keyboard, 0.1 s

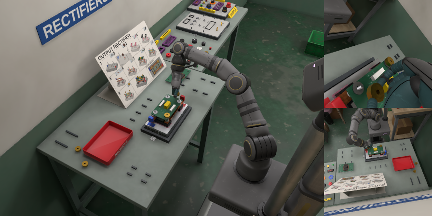R 70 905 990, 0 100 0, -28 0 -96, 12, tips 14 21 91, 15 55 92, 5 38 53. Base. Camera 1032, 0 71 71, 100 0 0

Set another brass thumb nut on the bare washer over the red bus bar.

> x12
